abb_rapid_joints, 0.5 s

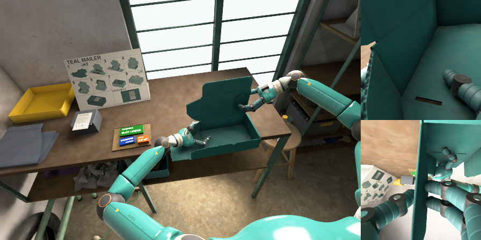R joints 113 64 -65 70 -36 65 18, 646 -79 968, 5 87 -48, -99 -2 -13, 8, tips 0 -12 142, 12 13 144, -12 12 144. L joints 73 69 -43 100 -55 27 -159, 618 92 842, 41 -87 -28, -91 -34 -25, 54, tips 0 37 145, 12 -35 147, -12 -34 146. Torso joints 311. Base. Camera 31 228 1562, 69 -3 -72, -11 -99 -7
T_ROB_R: MoveAbsJ [113.4,64.4,-65.5,69.8,-36.1,65.1,17.7], vmax, fine, tool0;
T_ROB_R: g_MoveTo 7.6;
T_ROB_R: Set_thumb [0.0,-12.1,142.0];
T_ROB_R: Set_index [11.5,12.7,144.1];
T_ROB_R: Set_middle [-11.5,12.5,144.1];
T_ROB_L: MoveAbsJ [73.3,69.4,-42.6,100.2,-54.5,26.6,-158.5], vmax, fine, tool0;
T_ROB_L: g_MoveTo 53.6;
T_ROB_L: Set_thumb [0.0,36.5,144.6];
T_ROB_L: Set_index [11.5,-34.8,147.0];
T_ROB_L: Set_middle [-11.5,-33.6,146.5];
Set_torso [310.5];
Set_base [0.0,0.0,0.0];

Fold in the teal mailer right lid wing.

T_ROB_R: MoveAbsJ [113.8,63.0,-65.5,66.9,-36.2,66.3,17.0], vmax, fine, tool0;
T_ROB_R: g_MoveTo 0.0;
T_ROB_R: Set_thumb [0.0,-0.1,138.3];
T_ROB_R: Set_index [11.5,-0.8,139.5];
T_ROB_R: Set_middle [-11.5,2.4,141.6];
T_ROB_L: MoveAbsJ [73.2,69.1,-44.2,99.6,-56.6,25.9,-159.2], vmax, fine, tool0;
T_ROB_L: g_MoveTo 57.8;
T_ROB_L: Set_thumb [0.0,40.4,145.5];
T_ROB_L: Set_index [11.5,-33.5,146.9];
T_ROB_L: Set_middle [-11.5,-33.7,146.4];
Set_base [0.1,-0.1,0.0];
